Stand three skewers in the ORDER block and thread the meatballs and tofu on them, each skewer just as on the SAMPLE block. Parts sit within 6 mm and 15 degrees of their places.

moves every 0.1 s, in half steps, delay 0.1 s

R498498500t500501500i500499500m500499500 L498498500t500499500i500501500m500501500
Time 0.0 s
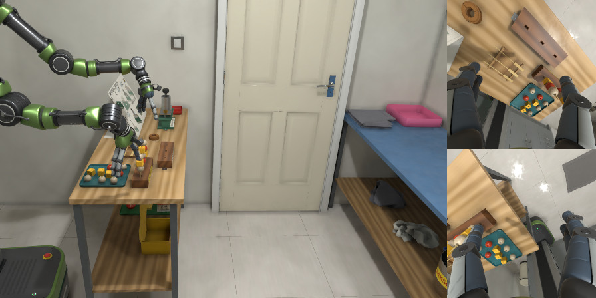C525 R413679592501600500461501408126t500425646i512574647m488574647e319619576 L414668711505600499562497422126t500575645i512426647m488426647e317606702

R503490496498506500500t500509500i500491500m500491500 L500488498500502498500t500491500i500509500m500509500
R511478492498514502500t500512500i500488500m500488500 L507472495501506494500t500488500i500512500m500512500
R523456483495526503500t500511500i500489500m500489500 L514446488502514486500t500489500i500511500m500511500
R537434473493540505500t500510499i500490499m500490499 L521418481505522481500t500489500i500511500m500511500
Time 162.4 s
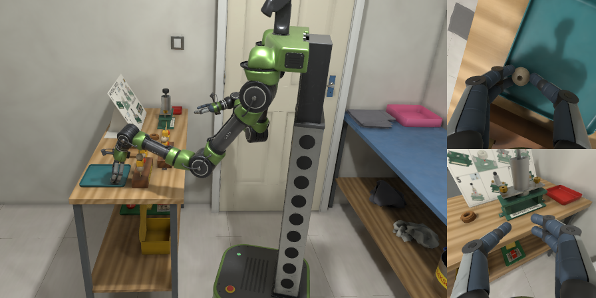C525 R470695803412534532534500594032t500474646i512524647m488524647e551693721 L386719635476594477461512591023t500521645i512481647m488481647e487681607

L502482498
L502460500
L507432509
L512412524500502500500
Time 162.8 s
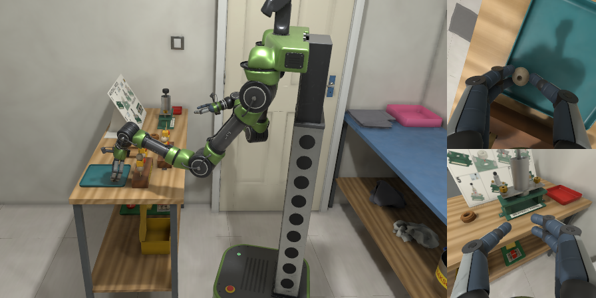C525 R470695803412534532534500594032t500474646i512524647m488524647e551693721 L386714636476594477461512591022t500521645i512481647m488481647e487681607

L521398546500504500500
L528394565500508500500
L534394578500510500500
L538396583500510500500
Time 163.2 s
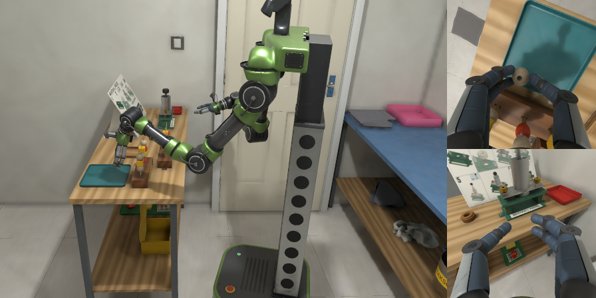C525 R470695803412534532534500594032t500474646i512524647m488524647e551693721 L390697645475594478465512593022t500520645i512481647m488481647e484678612

L539398587500510500500
L540404591500510498500
L543412598500510498500
L546424604500512500500t500498500i500503499m500503499
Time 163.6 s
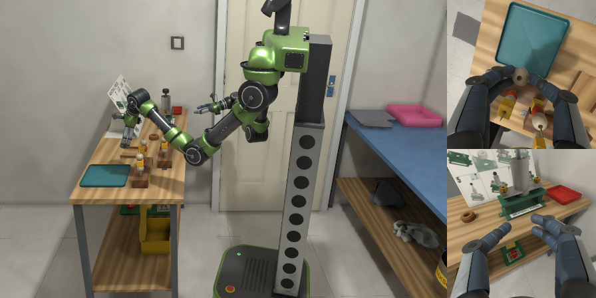C525 R470695803412534532534500594032t500474646i512524647m488524647e551693721 L397681660474594480470512595022t500520645i512481647m488481647e481673621

L551440613500512500500
L552456618500514500500
L554472622500514500500
L555484624502514500500
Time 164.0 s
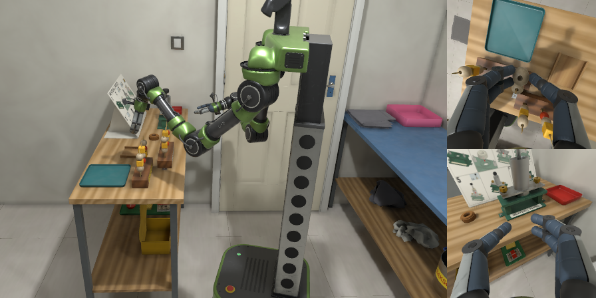C525 R470695803412534532534500594032t500474646i512524647m488524647e551693721 L405673679473594481477513597022t500521646i512482647m488481647e482668631

L555492626502514500500
L555496626502514500500
L555498626502514500500
L555498624500514500500
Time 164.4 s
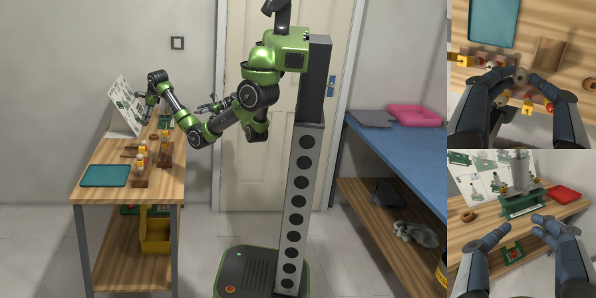C525 R470695803412534532534500594032t500474646i512524647m488524647e551693721 L414673701471594484485512598022t500521646i512482647m488481647e485664642

L552498618502514500500
L548498605502512500500
L538498581502510500500
L527498557502508500500
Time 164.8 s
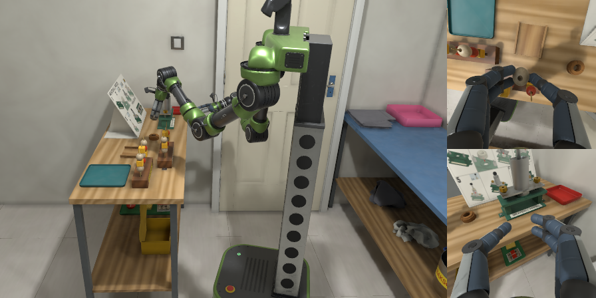C525 R470696803412534532534500594032t500474646i512524647m488524647e551693721 L421673717470594486491512599022t500521646i512482647m488481647e487660649

L515498531
L508498513
hold
hold
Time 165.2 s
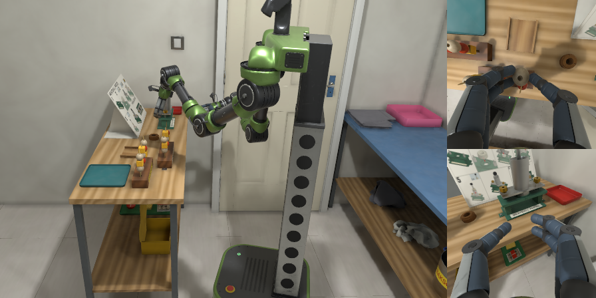C525 R470695803412534532534500594032t500474646i512524647m488524647e551693721 L423673723470594487494512599022t500521646i512482647m488481647e489657652

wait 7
L521498495
L541498496
L561502497
L567508498
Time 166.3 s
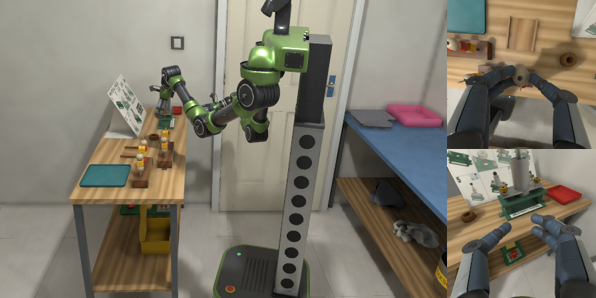C525 R470696803412534532534500594032t500474646i512524647m488524647e551693721 L427673723470594487494512599022t500521646i512482647m488481647e491660652

L551518498498500500500
L531526497
L511530498
L503534496
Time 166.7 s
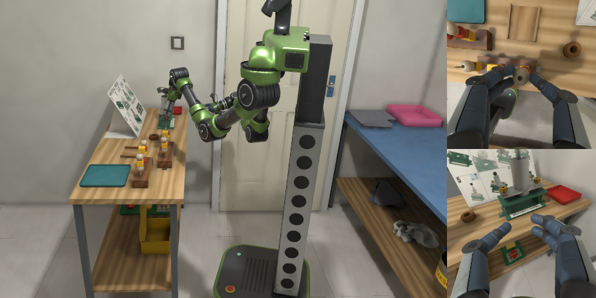C525 R470695803412534532534500594032t500474646i512524647m488524647e551693721 L434676723470594487494512599022t500521646i512482647m488481647e495664651

L501544496
L500556498
L500558498
L500552498t500497499i500501500
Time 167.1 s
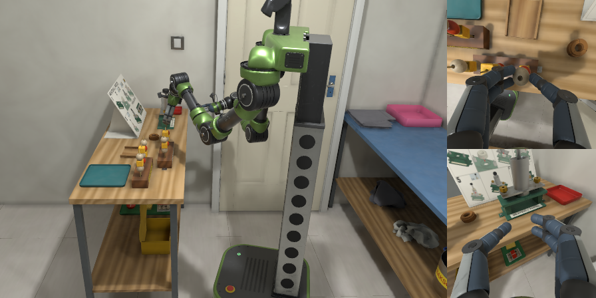C525 R470695803412534532534500594032t500474646i512524647m488524647e551693721 L434684723470594486494513599022t500521646i512482647m488481647e497666649

L500534498
hold
hold
hold
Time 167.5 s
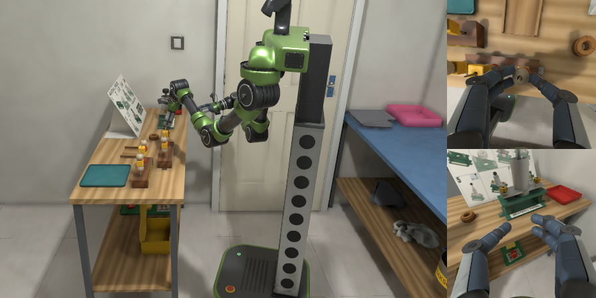C525 R470695803412534532534500594032t500474646i512524647m488524647e551693721 L434689723470594486494513599022t500520646i512481647m488481647e497668648

hold
Lt500498499m500502499
Lt500499500i500501500m500501500
Lt500501500i500499500m500499500
Lt500502500i500498500m500498500
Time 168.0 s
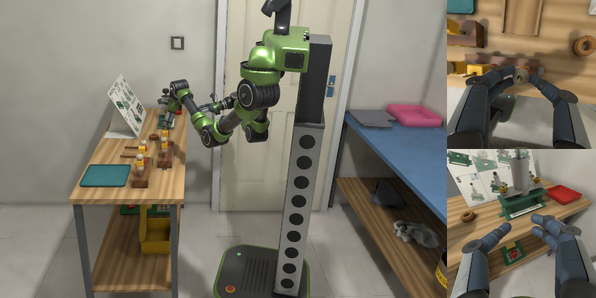C525 R470695803412534532534500594032t500474646i512524647m488524647e551693721 L434689723470594486494512599023t500521646i512481647m488481647e498668648

Lt500504500i500496500m500496500
Lt500505500i500495500m500495500
Lt500507500i500492500m500493500
Lm500494500
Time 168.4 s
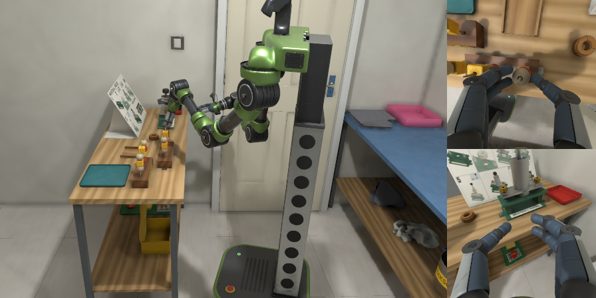C525 R470695803412534532534500594032t500474646i512524647m488524647e551693721 L434689723470594486494512599033t500526646i512476647m488476647e498668648

hold
hold
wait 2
L503480496t500508500i500492500m500492500
L503458496
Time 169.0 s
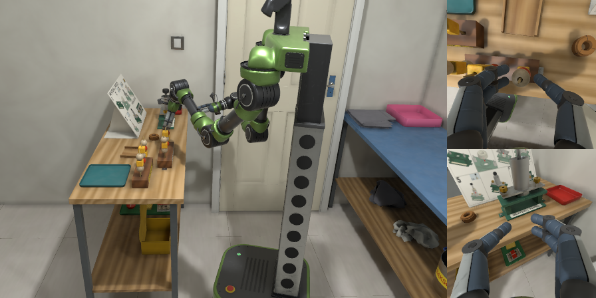C525 R470695803412534532534500594032t500474646i512524647m488524647e551693721 L434689723470594486494512599041t500529646i512472647m488472647e497668648

L505426497501500504500
L511406498503500509500
L520392499507502519500
L533390499511502530500
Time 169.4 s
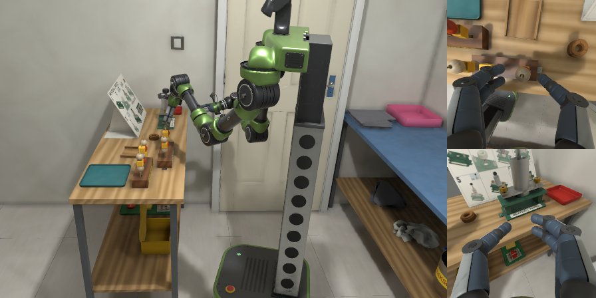C525 R470696803412534532534500594032t500474646i512524647m488524647e551693721 L435678723467594487494511599055t500537646i512464647m488465647e497665650

L539400498512502536500
L539414498512502538500
L531436497509502532500
L523454497508500524500
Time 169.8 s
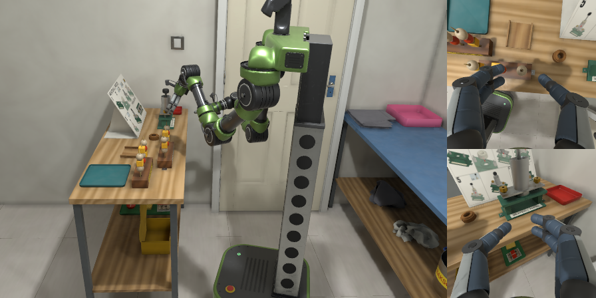C525 R470695803412534532534500594032t500474646i512524647m488524647e551693721 L439663723452587494494504600056t500537646i512464647m488464647e502667651

L512474498
L506486499503500507500
hold
L503498496
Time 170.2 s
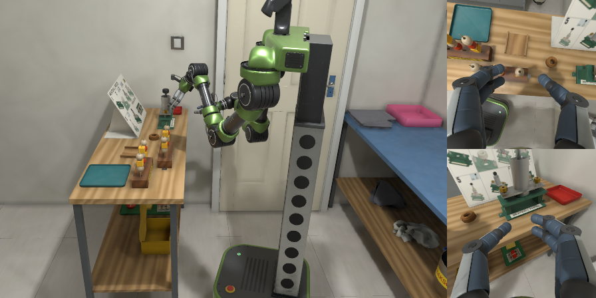C525 R470696803412534532534500594032t500474646i512524647m488524647e551693721 L442657723443582497494499600056t500537646i512464647m488464647e505669650

L503498496
hold
hold
hold
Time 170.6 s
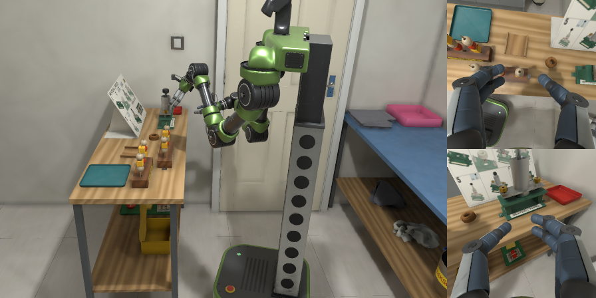C525 R470695803412534532534500594032t500474646i512524647m488524647e551693721 L442657723443582497494499600056t500537646i512464647m488464647e505669650

hold
hold
hold
hold
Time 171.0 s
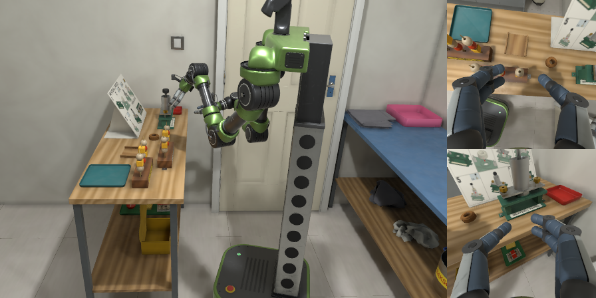C525 R470695803412534532534500594032t500474646i512524647m488524647e551693721 L442657723443582497494499600056t500537646i512464647m488464647e505669650

done
